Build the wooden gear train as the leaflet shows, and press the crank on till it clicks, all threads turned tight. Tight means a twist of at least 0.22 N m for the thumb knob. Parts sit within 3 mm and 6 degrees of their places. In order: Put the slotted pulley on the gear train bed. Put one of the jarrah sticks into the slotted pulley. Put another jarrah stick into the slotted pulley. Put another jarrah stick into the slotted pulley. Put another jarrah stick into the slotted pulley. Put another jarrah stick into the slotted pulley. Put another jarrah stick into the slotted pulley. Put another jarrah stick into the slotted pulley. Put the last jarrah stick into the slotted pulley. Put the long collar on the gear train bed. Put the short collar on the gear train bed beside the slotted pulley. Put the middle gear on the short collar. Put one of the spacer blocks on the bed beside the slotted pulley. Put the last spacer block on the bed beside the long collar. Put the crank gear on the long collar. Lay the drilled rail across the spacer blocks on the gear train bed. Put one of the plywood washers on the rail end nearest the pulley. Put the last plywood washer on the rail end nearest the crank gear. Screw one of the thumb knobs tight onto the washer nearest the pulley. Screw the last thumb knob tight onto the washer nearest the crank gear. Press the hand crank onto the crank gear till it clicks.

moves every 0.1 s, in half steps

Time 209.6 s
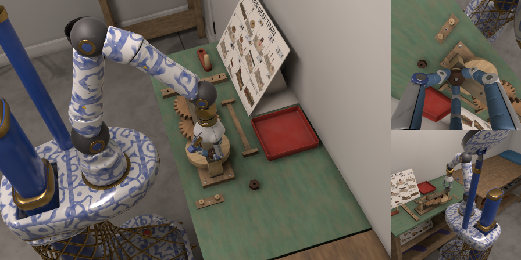C549 R476781468499600499457501590023t500481646i518510646m482510645e414667476

R501502502500562500500t500520489i474484482m525486484
R500504500500592500500t500519491i475485484m523486486e503504518
R500504500500608497500t500518491i476486485m521487487
R501504502499616498500t500517492i477487486m521487488
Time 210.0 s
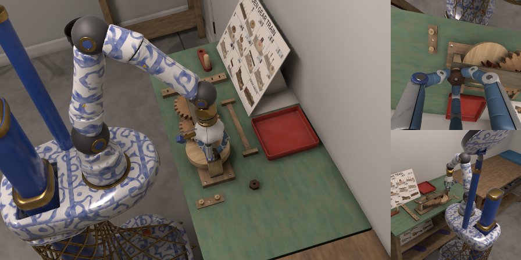C549 R476781468499600499513501599024t500481646i518509646m483510645e414667479

R501504502499620498500t500517492i477488487m520488489
R501504502500620500500t500516492i478488487m519488489
R500504500500620497500i478489487e505506526
R502504499500620497500
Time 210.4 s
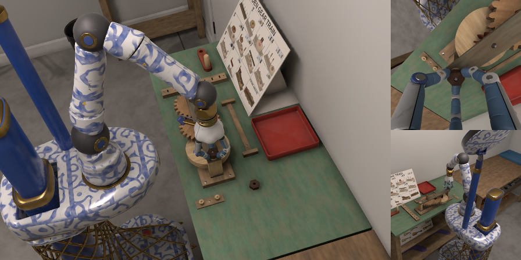C549 R476781468499600500589501546024t500480646i518509646m482510645e414668483

R501504502499620498500i479489488m519489490
R502504499500620500500
R502504499502620499500e506512538
R500504500500620497500
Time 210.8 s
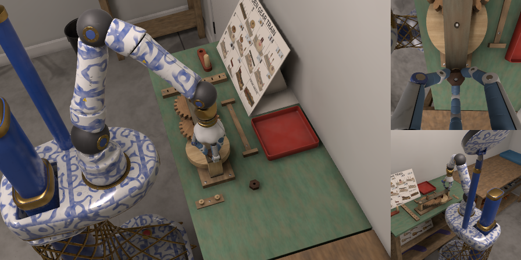C549 R476781468499600500593501463024t500480646i518509646m482510645e415669489

R500504500499620498500
R500504500500620500500
R500504500500620500500e512526559
R500504500500620500500
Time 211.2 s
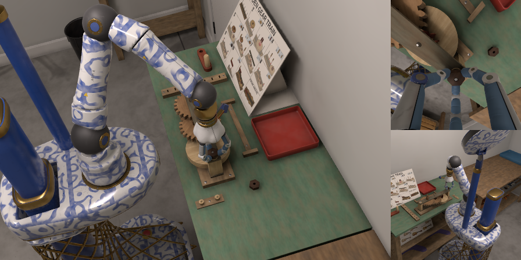C549 R476781468499600500533500406024t500480646i518509646m482510645e416673499

R500504500500620500500
R500504500500620500500t500515493m518488490
R500504500500620500500
R500504500500618500500e515550564
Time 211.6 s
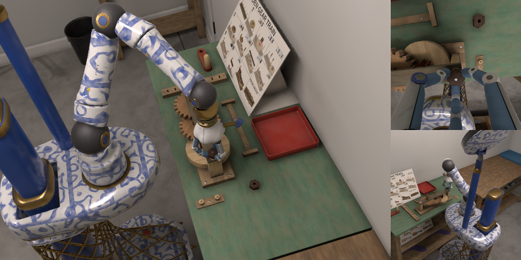C549 R476781468500600501450500413024t500480646i518509646m482510645e418680511

R498504501500612500500t500512495i484492492m514491493
R498504501500594500500t500504499i494497498m505497498
R498504501500570500500t500499500i501500500m500501500
R498504501501538502500t500499500i501501500m499501500
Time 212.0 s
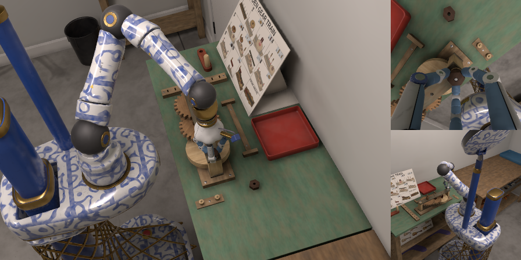C549 R476781468500600500410500457027t500478646i520510646m481511646e421688520

R498504501501514502500t500499500i501501500m498501500
R500502500t500498500i500501500m498501500
Rt500495499i504503499m495502500
Rt500494500i505504500
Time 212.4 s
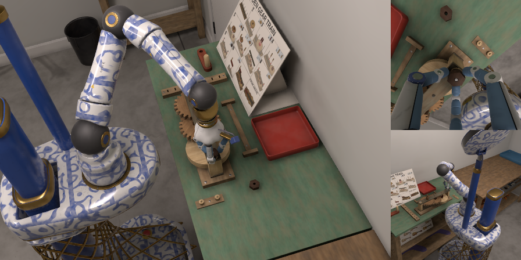C549 R476782468500600501409500459032t500476646i522511646m479512646e421689521

hold
R500500500500482500500i502502501m498501501
R500500500500452500500
R500498500500420500500
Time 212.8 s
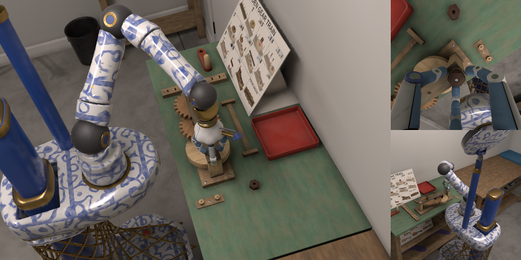C549 R476782469499600501420500440041t500472646i526515647m475514647e421687519

R499498498500398500500e486460458
R500498500500386500500
R502498499500382500500
R502498499500382497500
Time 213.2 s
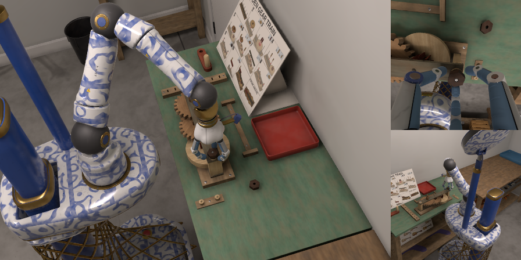C549 R476781468499600501480500402041t500472646i526515647m475514647e418679508

R500498500502380499500
R500498500500380500500e489470446
R500498500500382500500
R500500500500382500500
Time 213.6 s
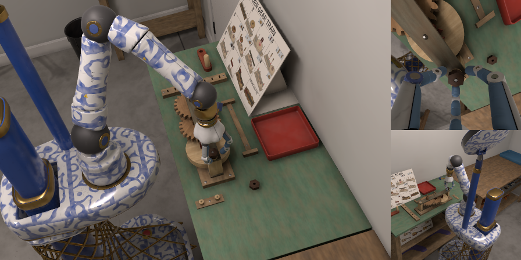C549 R476781469499600501570501428041t500472646i525515647m475514647e416672496

R500498500500382500500
R500498500500380500500
R500498500500382500500e496490468
R500498500500382500500
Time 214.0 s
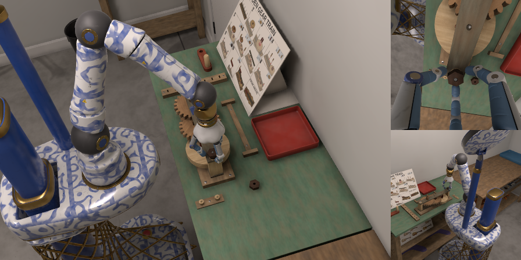C549 R476781468500600500600500507041t500472646i525515647m475514647e414669486

R500500500500382500500
R500500500500380500500
R500498500500380500500
R500498500500382500500
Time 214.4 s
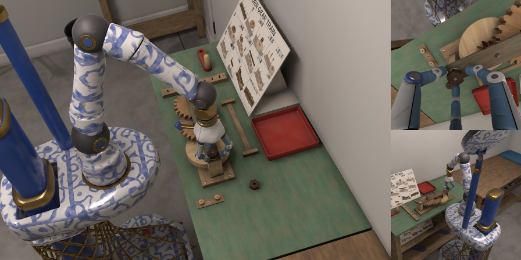C549 R476781469500600501559500580041t500472646i525515647m475514647e414667481

R500498500500382500500
R500500500500382500500e498500491
R500500500500382500500
R500498500500382500500
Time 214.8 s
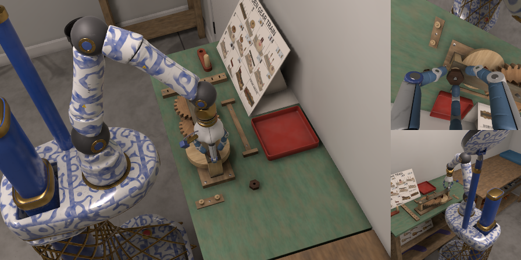C549 R476781469499600501478499597041t500472646i525515647m475514647e414667478

R500498500500382500500i499500500m501500500
R500500500500398500500t500505500i494497500m506497500
R500500500500420500500t500511500i489494500m510494500
R500498500500452500500t500502500i497498499m503498499
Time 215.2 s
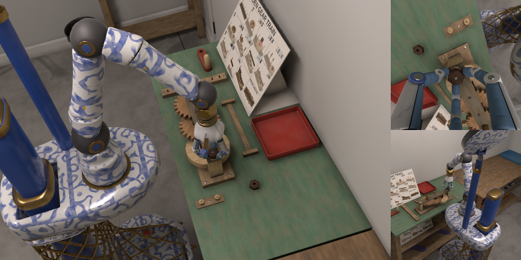C549 R476781468499600500422499562029t500478647i520512647m481511647e414667475

R500498500500480500500t500507497i490494495m510494495
R500500500500514500500t500512494i484490490m516491491
R500500500500548500500t500514494i482490490m517491491
R500498500500580500500
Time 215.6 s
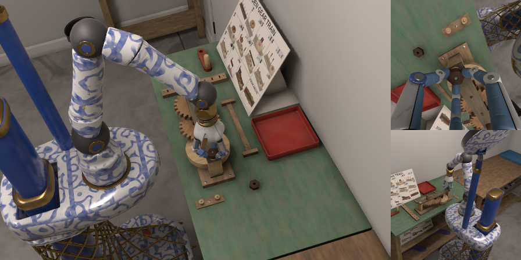C549 R476781469499600501434499575025t500479645i519511646m483510645e413667475

R500498500500604500500t500513494i482490490m516490491e499500516
R499498498500616500500t500514493i480489489m518489490
R500498500500618500500
R500498500500620500500
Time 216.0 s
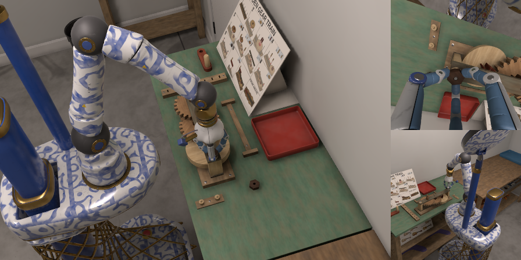C549 R476781468500600501511499599025t500479645i518510645m483509645e414667478

R500498500500620500500
R498498501500620500500
R498498501500618500500e502504523
R498498501500620500500
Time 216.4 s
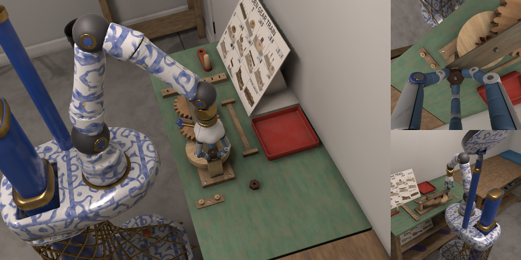C549 R476781468500600500583500556025t500479645i517511645m483509645e414667481

R498498501500620500500
R498498501501620502500
R498500501501618502500e502510533
R498500501500620500500
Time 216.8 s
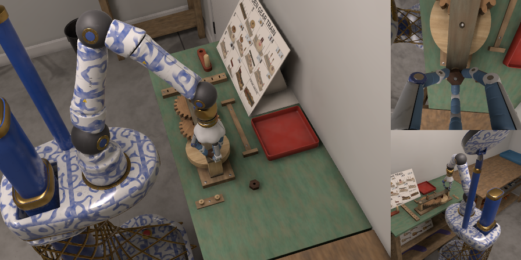C549 R476781468499600500596501473025t500479645i517511645m482509645e415669487

R498498501500620500500
R498498501500620500500e505514546
R500498503500618500500
R500498503500618500500
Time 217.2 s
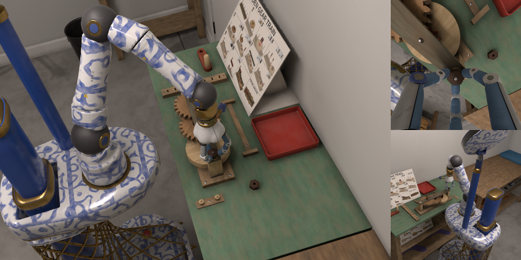C549 R476781468499600500542501409025t500479645i517511645m482510646e416672496

R500500503500620500500e507530560
R500500503500620500500
R501498502500620500500t500514494i482488490m519490489
R501500502500618500500
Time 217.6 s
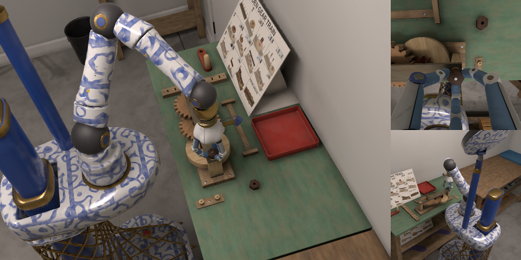C549 R476781468499600501458500409025t500479645i518511646m483510645e418679508

R501500502500616500500t500513494i483489490e515548564
R501500502500602500500t500506498i491494496m509495496
R501500502500580500500t500499500i499500500m500499500
R500500500500550500500i500501500m499500500
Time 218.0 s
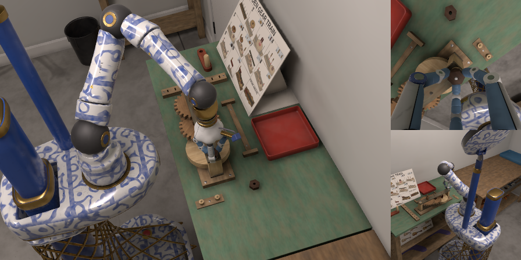C549 R476781468500600501413500451026t500479646i519511646m483511646e421687519

R500500500500522500500t500498500i500501500m498500500
Rt500498500i501501500m498500500
Rt500497500i502501500m497501500
Ri502502499m497501500
hold
Rt500498500i502501500m497502500
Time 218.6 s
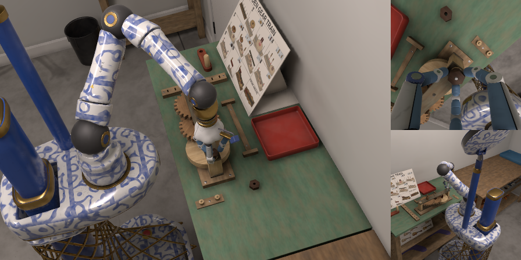C549 R476781468500600501408500460035t500474646i522514646m478513646e421689520

Ri502501500m497502500
R500500497t500498501i502500501
Rt500498501
R500500500
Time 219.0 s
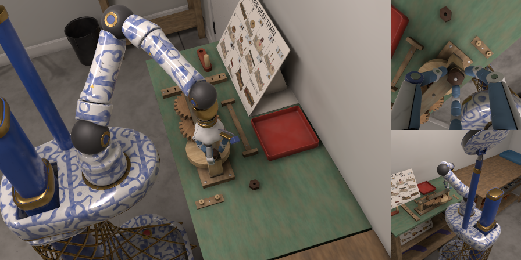C549 R476781468500600501408500460040t500472646i524514647m475514646e421689520

Ri501500500
R500500500500492500500
R500500500500466500500
R500500500500436500500
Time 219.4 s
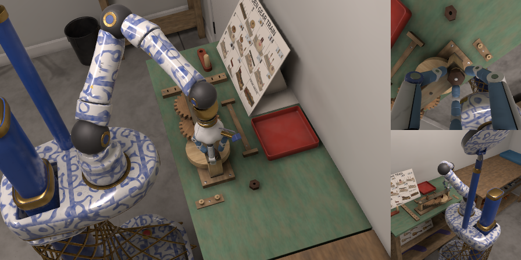C549 R476781468499600501416500445041t500472647i525514647m475514646e421687519

R499498498500408500500
R499498498500390500500
R500498500500384500500e485458446
R500500500500382500500
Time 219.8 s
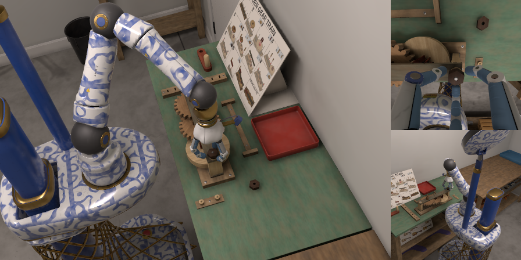C549 R476781468499600501480500402041t500471647i525514647m475514646e418679509

R502500499500380500500
R502498499502380499500
R500498500502382499500e489474446
R500498500500382500500
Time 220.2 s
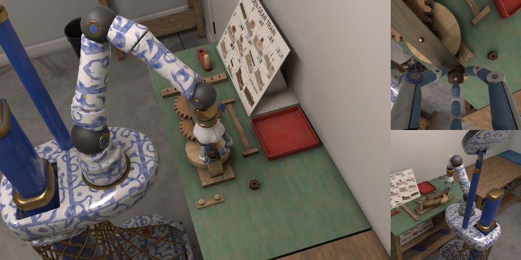C549 R476781468499600501562501421041t500471647i525514647m475514646e415672496

R500500500500382500500
R502500499500382500500
R500500500500380500500
R500498500500380500500e496492471
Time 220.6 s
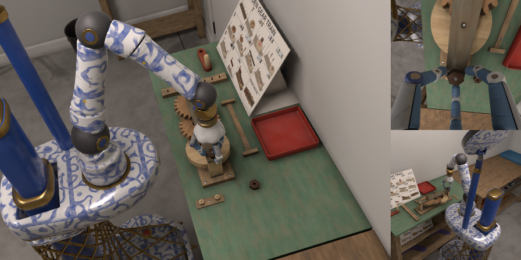C549 R476781468500600500600500496041t500471647i525514647m475514646e414669486

R500498500500382500500
R498500501500382500500
R500500500500382500500
R500500500500382500500
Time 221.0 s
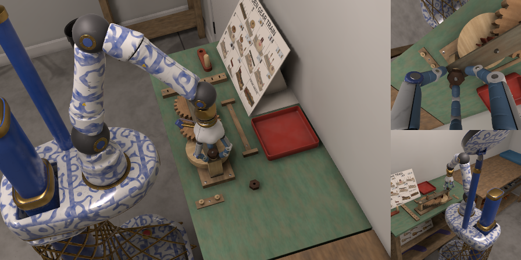C549 R476781468500600500575500566041t500471647i525514647m475514646e414667481

R500500500500382500500
R500500500500380500500
R500498500500380500500e501498492
R500498500500382500500
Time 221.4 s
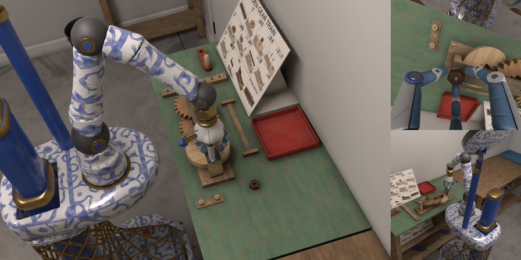C549 R476781468500600500499500600041t500471647i525514647m475514646e414667478

R498500501500382500500
R500500500500390500500t500503500i497499500m502499501
R500500500500410500500t500509500i492496500m507496501
R500500500500434500500t500511500i490494500m510494500
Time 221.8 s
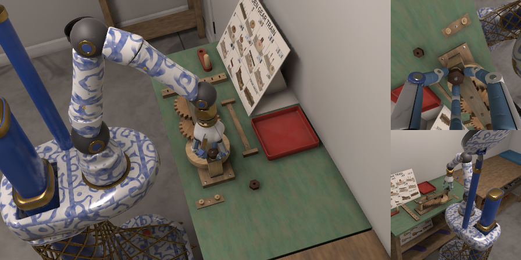C549 R476781468499600500425499566031t500477647i521512647m479512647e414667475

R499500498500464500500t500504499i495497498m505497498
R499500498500496500500t500508496i490494495m510494495
R500500500500534500500t500513493i483490490m517491490
R500498500500564500500t500511495i487493494m514493493
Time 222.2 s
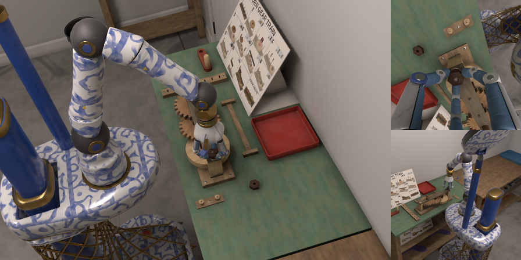C549 R476781468499600500429499571026t500479646i518510646m482511646e414667475

R500498500500592500500
R500498500500610500500t500512494i485492492m514491492e499502516
R500498500500620500500t500513494i483491491m516490491
R500498500500620500500t500515493i481490489m518488489
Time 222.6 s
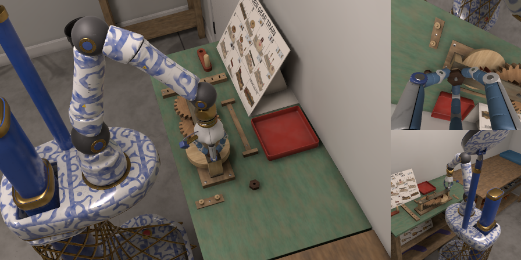C549 R476781468499600500501500600025t500479646i518510646m482511646e414667478

R500498500500620500500
R500498500500620500500
R500498500500618500500
R500498500500620500500e501504524
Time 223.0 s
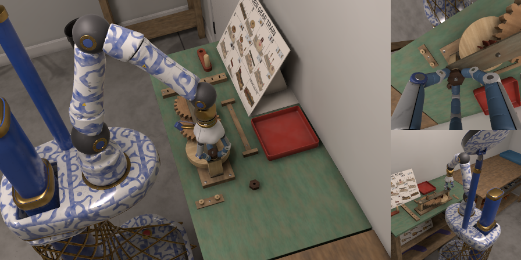C549 R476781468500600501569500572025t500480646i518510645m482510646e414667480

R500498500500620500500
R500498500500618500500
R500498500500618500500
R500498500500620500500e501510534
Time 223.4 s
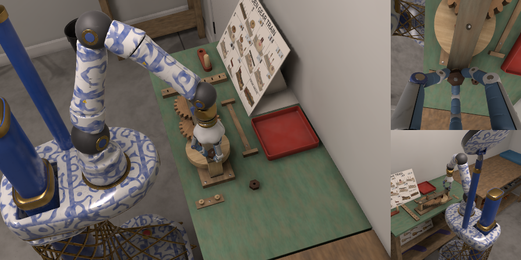C549 R476781468499600501599501483025t500480646i518510645m482510646e414668486

R500498500500620500500
R500498500500618500500
R500498500500618500500e505516546
R499498498500618500500
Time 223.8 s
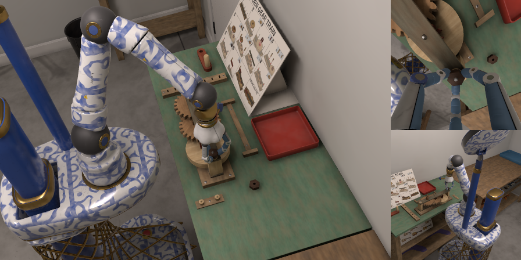C549 R476781468499600501551501414025t500480646i518510645m482510646e415671495

R500498500500620500500
R499498498500620500500e510532563
R500498500500618500500
R500498500498616501500
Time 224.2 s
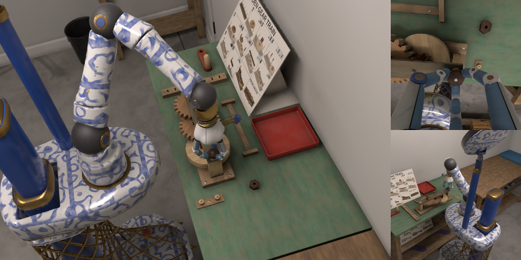C549 R476781468500600501468501405025t500480646i518510645m482510646e418678507

R499498498498618501500
R500498500500612500500t500511495i487493493m513492493
R498498501500590500500t500503499i496498499m504498499
R497498500500566500500t500499500i501500500m499500500
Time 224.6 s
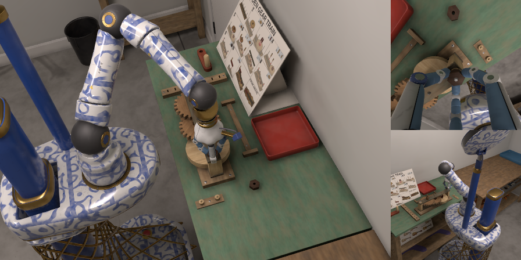C549 R476781468500600501416500446026t500479646i518510646m481511646e420686517

R500498500500534500500t500499500i501501500m499500500
R500498500500512500500t500499500m498500500
Rt500498500i501502500m498501500
Rt500495500i503503500m496502500
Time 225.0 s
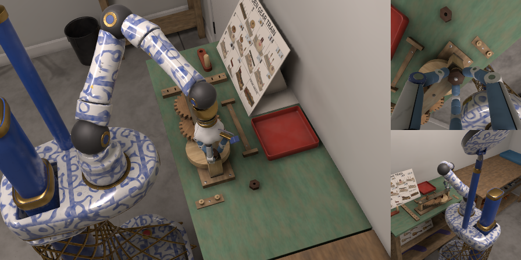C549 R476781468500600501408500460032t500476646i521512646m479512646e421688519

Rt500495500i505503500m496502500
R499500498500498500500t500496500i504502500m497502500
R500500500500478500500
R500500500500448500500e495484484
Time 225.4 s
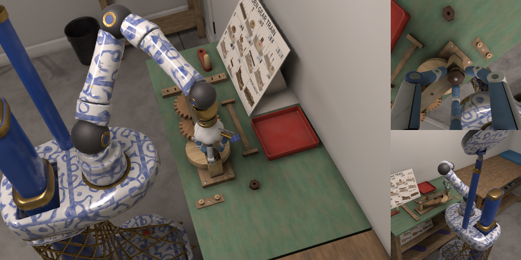C549 R476781468500600501413500450041t500471646i525514646m476514646e421687519

R500500500500418500500
R500500500500396500500
R500498500500384500500
R499498498500380500500
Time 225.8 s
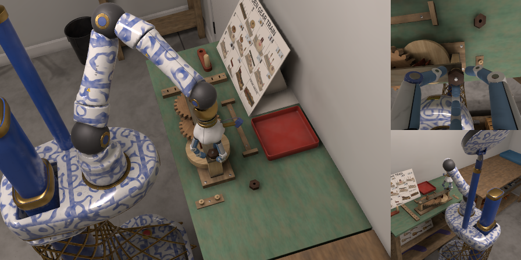C549 R476781468499600501461500408041t500471646i525514646m475514646e418680510

R500498500500380500500
R502500499500382500500
R502500499500382500500e492474446
R500498500500382500500
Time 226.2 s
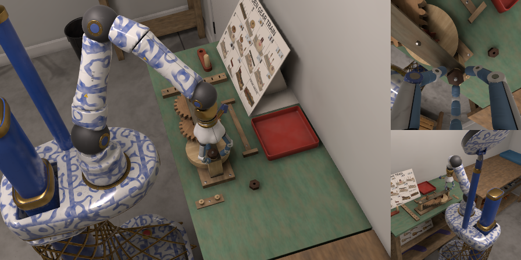C549 R476781468499600500555501416041t500471646i525514646m475514646e416672497

R500498500500382500500
R500498500502382499500
R500500500500380500500e497488462
R500500500500382500500
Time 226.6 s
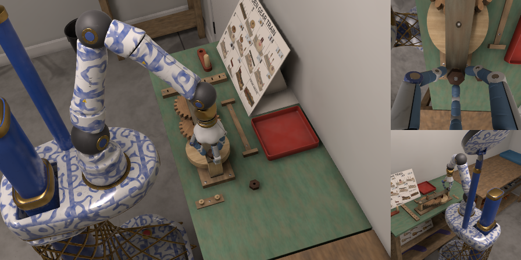C549 R476781468500600500599500488041t500471646i525514646m475514646e414669487

R500500500500382500500
R500500500500382500500
R500498500500380500500
R500498500500380500500e499498486
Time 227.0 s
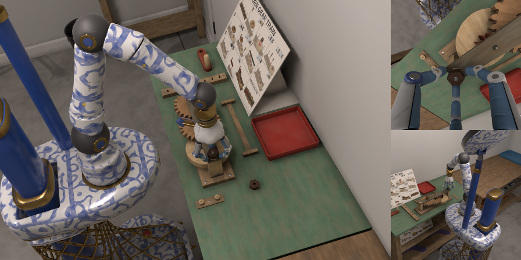C549 R476781468500600500581500559041t500471646i525514646m475514646e414667481

R500500500500382500500
R498500501500382500500
R500500500500380500500
R500500500500380500500
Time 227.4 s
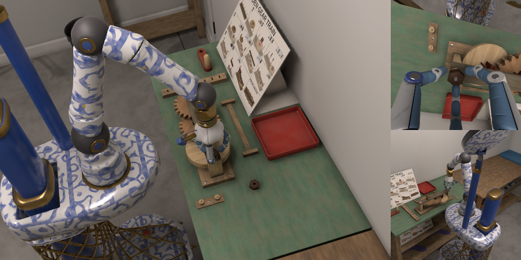C549 R476781468500600501497499600041t500471646i525514646m475514646e414667478

R500500500500382500500
R500498500500384500500
R500498500500402500500t500506500i495497500m505497500
R500500500500424500500t500511500i490495500m510494500
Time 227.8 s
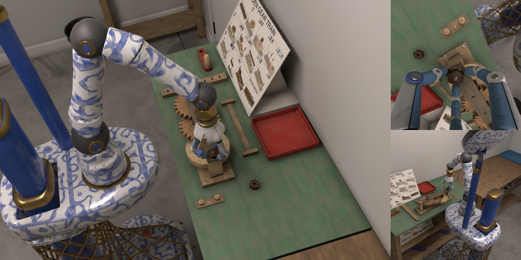C549 R476781468499600501433499574039t500473646i524514646m476514646e414667475

R500500500499454498500t500510500i490495500
Rt500502499i497498499m503498499
R499500498500518500500t500507496i490493494m510494494
R500502500500552500500t500514492i483489489m518490488
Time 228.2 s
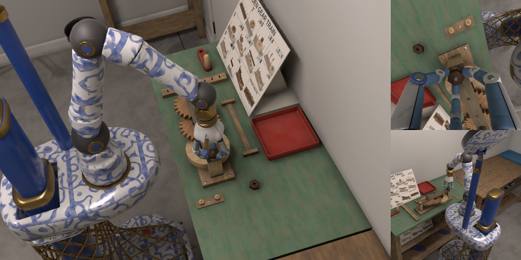C549 R476781468500600500426499567027t500478646i519511646m481511646e414667475

R500500500500582500500t500516492i481489489m519489488e501502514
R500498500500604500500t500514493i482490490
R500498500500616500500m518490490
R499498498500620500500
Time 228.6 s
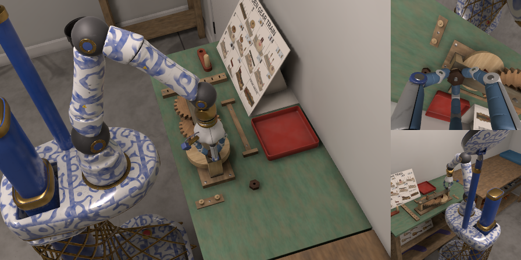C549 R476781468500600500492500600026t500479646i518511646m482510645e414667477

R500498500500620500500
R500498500500620500500
R500498500500620500500e500502520
R500498500500618500500
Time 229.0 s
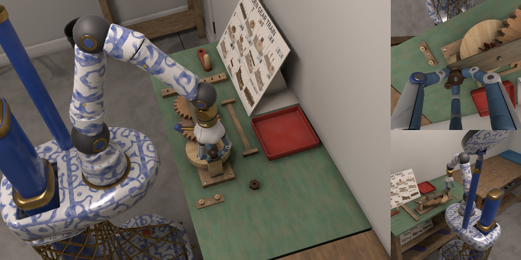C549 R476781468499600500571500570026t500479645i518511646m482510645e414667480

R500498500500618500500
R500498500500618500500e500504523
R500498500500620500500
R500498500500620500500e500508533
